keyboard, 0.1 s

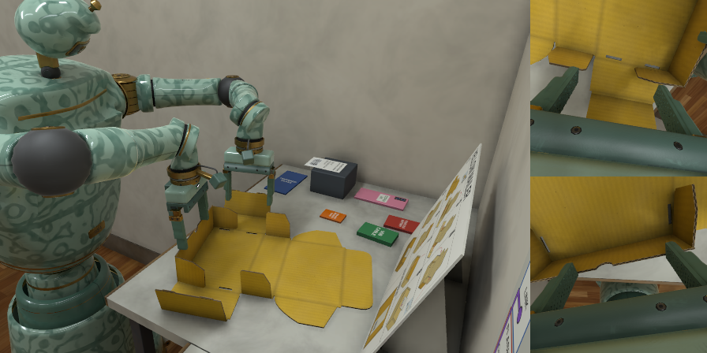R -156 473 717, 7 100 -2, -24 0 -97, 110. L -37 453 826, -2 100 -7, -97 0 23, 94. Base. Camera 1335, 0 43 90, 100 -1 0

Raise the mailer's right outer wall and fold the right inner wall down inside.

L> d19 f2 s5
